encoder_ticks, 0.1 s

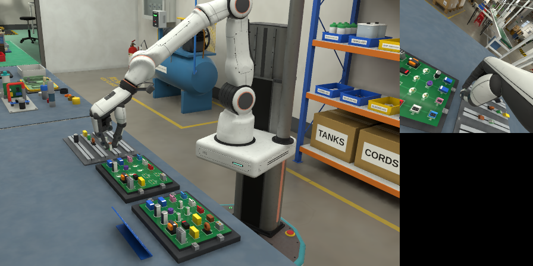R joints 22 -1 126 -6 21 -5, 553 -181 79, 0 0 -100, 92 -39 0, 0, tips 21 51 176, 23 79 178, 10 64 89, -14 60 80, -31 60 72. Torso joints 360. Base. Camera 1356 882 605, -72 -60 -35, -64 76 3
2304,2037,3482,1985,2287,1994,0,21,51,176,23,79,178,10,64,89,-14,60,80,-31,60,72,360,0,0,2048

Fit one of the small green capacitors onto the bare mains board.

2220,2030,3491,1836,2295,2199,1,23,70,170,26,60,171,9,63,89,-15,60,80,-31,60,72,360,0,0,2048
